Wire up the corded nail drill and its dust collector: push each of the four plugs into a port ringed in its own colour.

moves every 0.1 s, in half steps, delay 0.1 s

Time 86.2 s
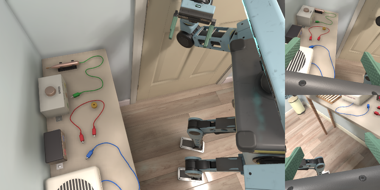C564 R549628363476546415405505530110e572680419 L500621229475538589596501526110e565657173

hold
B502502500
B506508500
B512516500
B518523500
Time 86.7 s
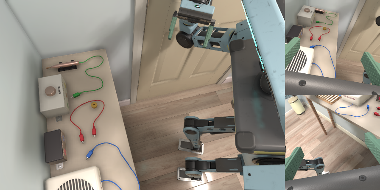C564 R546628360475546414405505530110e569680417 L498621227475538589596501526110e563657170

B523529500
B525532500
B525532499
B524531499
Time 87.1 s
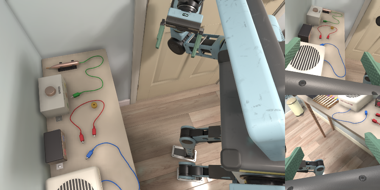C564 R535628350476546415405505530110e560680408 L486621217475538589596501526110e554657162

B521527500
B517522500
B512514500
B505506500
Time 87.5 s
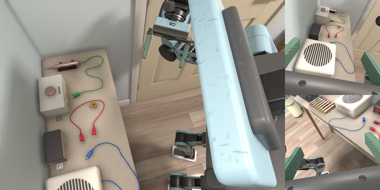C564 R525628340476546415405506530110e549680398 L476622207476538589597500526110e543657152

hold
hold
hold
hold
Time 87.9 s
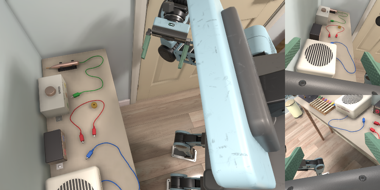C564 R525628340475546415405505530110e548680397 L476621207476538589597501526110e541657151

hold
hold
R477508487502496501460e507496511
R452518470504492500460e512488523
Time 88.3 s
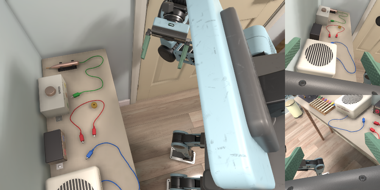C564 R523629339476546414404505529107e548679398 L476621207476538589597501526110e541657151

R432528459507490500460e507478527
R420532454508490502460e490476510
R415536451510488503460e466486483
R413536450510488503470
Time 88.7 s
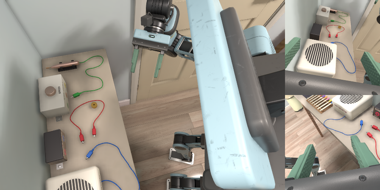C564 R509634331482550415403503523057e548676401 L476621207476538589597501526110e541657151

R413536450510486503500
R413536450511486501500
R414538449511486501500
R416540450511484501500
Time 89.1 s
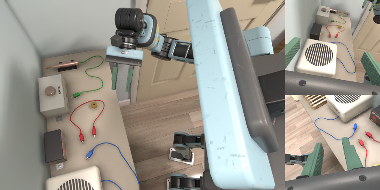C564 R491642321491556418401501512034e537673392 L476621207476538589597501526110e541657151

R418544451512484502500
R418546451514482503500
R419548452514480503500
R420550454516478504500
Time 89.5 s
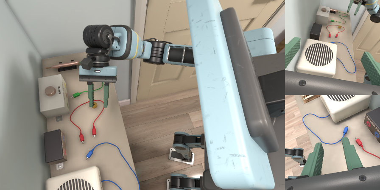C564 R473651310501563423400500499034e527668381 L476621207476538589597501526110e541657151

R425554457519476504500
R431556460519474504500
R443558467520472505500
R458558476520472505500
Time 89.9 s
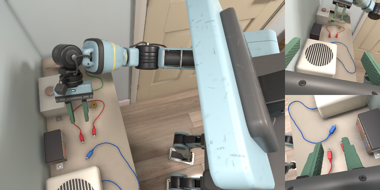C564 R458663301513572432402499480034e517658366 L476621207476538589597501526110e541657151

R476546486517476503500
R490530494512484502500
R497514498508492502500
hold
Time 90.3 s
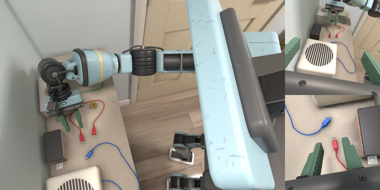C564 R453672299521580443406500465034e512648354 L476621207476538589597501526110e541657151

R500500500
hold
R500502500
R503518499
R505540499
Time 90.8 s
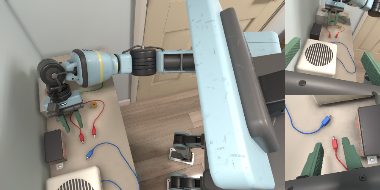C564 R453672298521580444406500465034e512649354 L476621207476538589597501526110e541657151

R508560498498502499500
R506568497e515546502
R505558499499502502500
R501540498
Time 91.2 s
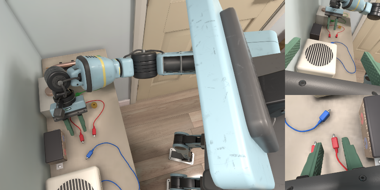C564 R455685298521579443406500466034e515658355 L476621207476538589597501526110e541657151

R500522500
R500508500
hold
hold
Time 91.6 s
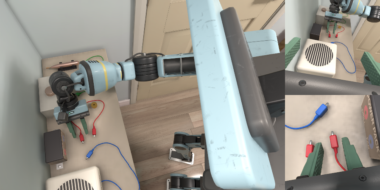C564 R455689298520580443406499467034e515659355 L476621207476538589597501526110e541657151

R500506496500500500492
R501514491498502499500
R502522488
R501524489
R501518494
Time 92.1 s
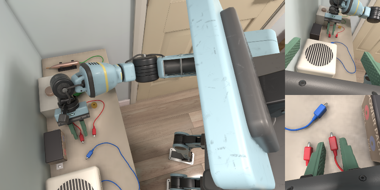C564 R455692296520579442405500467026e516661354 L476621207476538589597501526110e541657151

R502512497
hold
hold
R501506498501500498474
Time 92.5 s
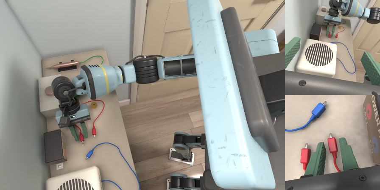C564 R455694296519579442405499468026e516661354 L476621207476538589597501526110e541657151

hold
hold
hold
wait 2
R490494506500504500500
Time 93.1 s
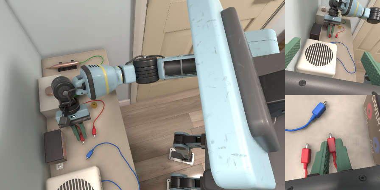C564 R455694296520579442405500467013e516661354 L476621207476538589597501526110e541657151

R480484514500512500500
R481472521499524502500
R488466525499532502500
R496462528500536500500
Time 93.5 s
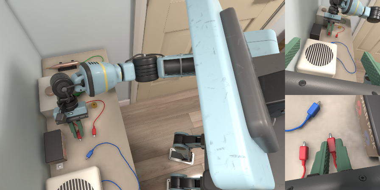C564 R452690299512579440402500479013e517662359 L476621207476538589597500526110e541657151

R503460527500538500500
R509460528500538500500
R514460529498538499500e524524543
R516458528498538499500
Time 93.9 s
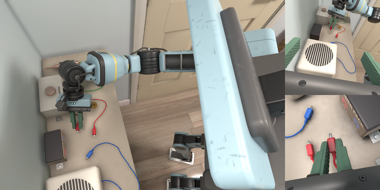C564 R453682304498579439400500504013e520665368 L476621207476538589597501526110e541657151

R519458527500538500500
R522458526500536500500
R523460525498536499500
R525464521499538497500
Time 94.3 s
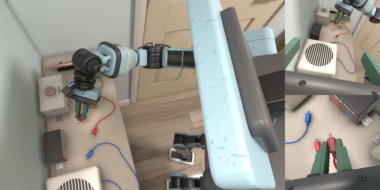C564 R457673310481579442405500531013e525668376 L476621207476538589597501526110e541657151

R525466517501538498500
R524468514500538500500
R523474513500538500500
R519480506498536499500
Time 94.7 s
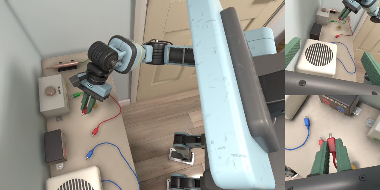C564 R463665315464579451420500559013e529669382 L476621207476538589597501526110e541657151

R518484501498536499500
R515490495500538500500e495506485
R511498488501538498500
R505506480501536498500
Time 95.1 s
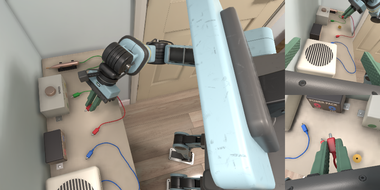C564 R466663315452579463439501579013e528671380 L476621207476538589597501526110e541657151

R499512474500536500500e486484488
R492522466500538500500e482472492
R486532460500536500500e477468487
R479544449498528499500e477480471
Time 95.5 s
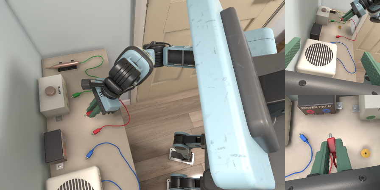C564 R466665310445580476460500592013e525668378 L476621207476538589597501526110e541657151

R473552443498520499500e481498457
R469556438500510500500e487512446
R464558438
R461560439
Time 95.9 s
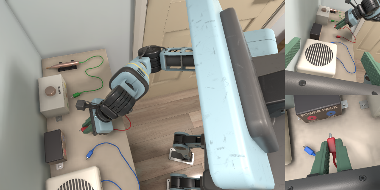C564 R459678296442580485475501597013e521667366 L476621207476538589597501526110e541657151

R462560441
R471546454
R480530470
R489514487
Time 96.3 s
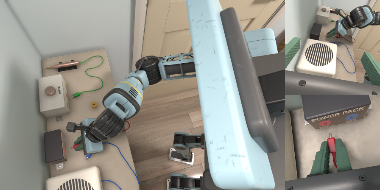C564 R452688286442580485476501597013e520669358 L476621207476538589597501526110e541657151

hold
R500500500
R500500500
hold
R496500500
R489498499
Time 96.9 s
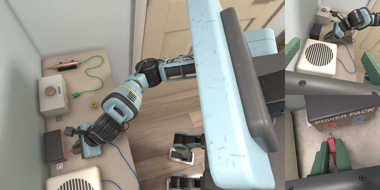C564 R451690284442580485475501597013e520669356 L476621207476538589597501526110e541657151

R488498498
R489498499
R489500499
R489500499
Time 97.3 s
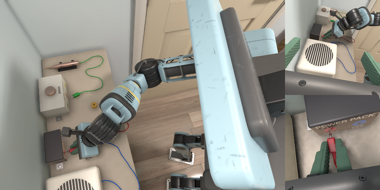C564 R449690284442580485475501597013e519668355 L476621207476538589597501526110e541657151

R490500497
R490500497
R489500496
R489498496
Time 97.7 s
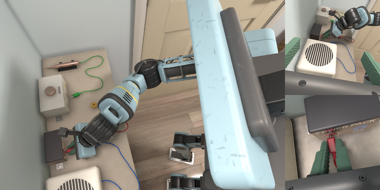C564 R447690283442580485475501597013e519667354 L476621207476538589597501526110e541657151

R486500497
R484500496
R484500496500500500500
R481500494
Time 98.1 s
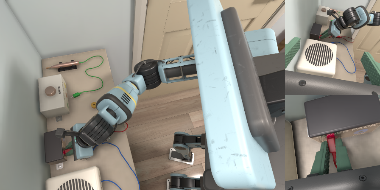C564 R445690283443581485476501597013e518667352 L476621207476538589597501526110e541657151

hold
R480500495
hold
hold
R486500497
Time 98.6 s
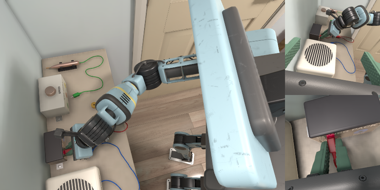C564 R445690283444582486476501597013e518666351 L476621207475538589597501526110e541657151

R492500498
R497500498
R501500498
hold
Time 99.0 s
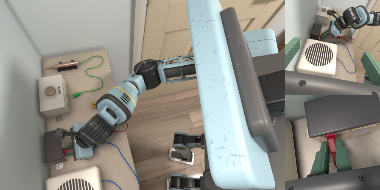C564 R445690283443581485476501597013e518667353 L476621207476538589597501526110e541657151

hold
hold
R501500498500498500521
hold
hold
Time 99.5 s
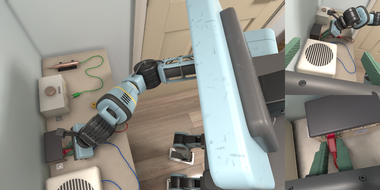C564 R445690283443581485475501597023e518667353 L476621207476538589597501526110e541657151

hold
R508490509
R528474523
R538464547498498503500
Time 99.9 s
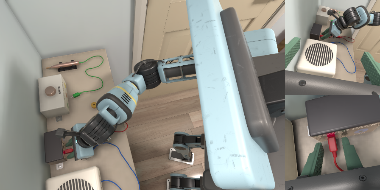C564 R447688284443580484475501597034e519667356 L476621207476538589597501526110e541657151

R535464575495492509500
R523472596494488510500
R512482604494488510500
R501488607497490510500
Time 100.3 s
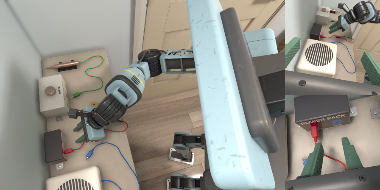C564 R453682298439577479470502595034e523668371 L476621207476538589597501526110e541657151

R494496607497490510500
R487500608494488510500
R483506606494488510500
R477512604496488511500
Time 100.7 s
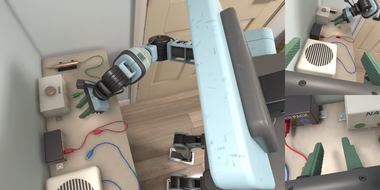C564 R452680321435571472462503592034e534669391 L476621207476538589597501526110e541657151

R473520600495488513500
R472524581495488513500
R476526551496488511500
R484520523495492509500
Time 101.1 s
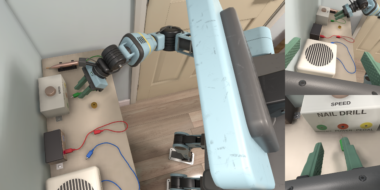C564 R446684343432562462453502588034e547670404 L476621207476538589597501526110e541657151

R493510508498496503500
hold
hold
hold
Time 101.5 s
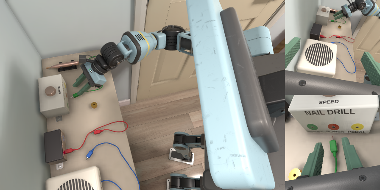C564 R445686344431560459450502587034e548670405 L476621207476538589597501526110e541657151

hold
R496510495500502500493
R492520491
R488530489500502500500
R490530490
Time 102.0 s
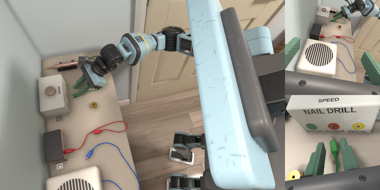C564 R444689343431560460451502587027e547672403 L476621207476538589597501526110e541657151

R492526493502502501500
R497516498
R498506499
hold
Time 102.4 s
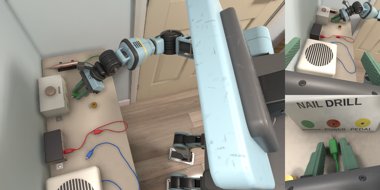C564 R442693342430560461452501588027e546674401 L476621207476538589597501526110e541657151

R498500499498500499473
hold
hold
R500500500
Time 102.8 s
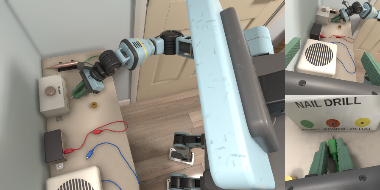C564 R442693342431560461452502588013e546674401 L476621207476538589597501526110e541657151

hold
hold
R504474493502506501500
R511452481502512501500
R519460458500522500500
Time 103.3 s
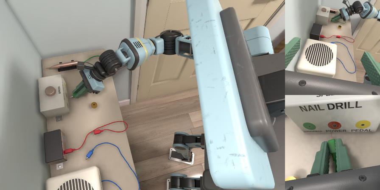C564 R443690341429560463454501589013e546673401 L476621207476538589597501526110e541657151

R524488442500532500500
R513506452500530500500
R501514475500520500500
R498514492
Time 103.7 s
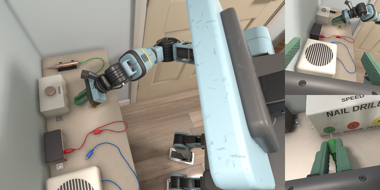C564 R446688331423561478474501596013e542679393 L476621207476538589597501526110e541657151

R499506497500502500500
hold
hold
R492500498
R486500497
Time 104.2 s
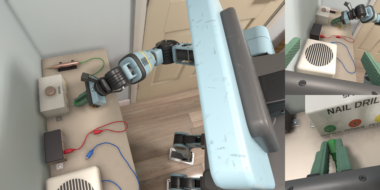C564 R446689331423561479474501597013e542679392 L476621207476538589597501526110e541657151

R486500497
R489500496
R490500497e490494497
R489500496e490492497
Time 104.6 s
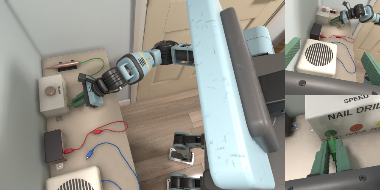C564 R443689330423561479474501597013e540679390 L476621207476538589597501526110e541657151

R488500498
R489500496
R488500498
R486500497
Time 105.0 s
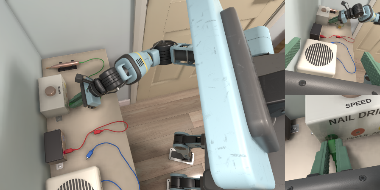C564 R441689329423561479474501597013e539678389 L476621207476538589597501526110e541657151

R484500496
R482500495
R482500495
R478500494
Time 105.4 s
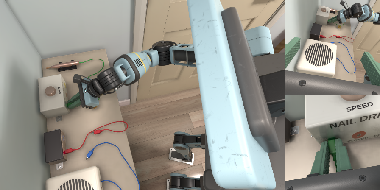C564 R440689329424561479475501597013e538677388 L476621207476538589597501526110e541657151

hold
hold
R486500497
R492500498
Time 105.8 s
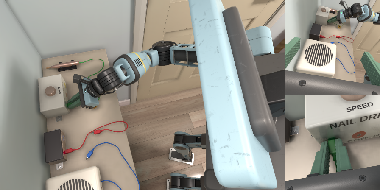C564 R440689329424562479475501597013e537677388 L476621207475538589597501526110e541657151

R497500498
R500500500
R500500500499500502500
hold
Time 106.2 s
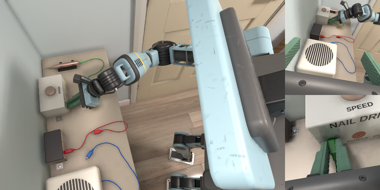C564 R440689329423561479475501597013e538678389 L476621207476538589596501526110e541657151

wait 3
R502500501
hold
hold
R502500501500500500522
hold
hold
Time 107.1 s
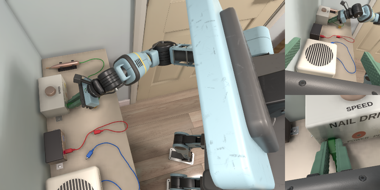C564 R440689329423560479475501597014e538678389 L476621207476538589597501526110e541657151

R502500501
hold
hold
R511488497
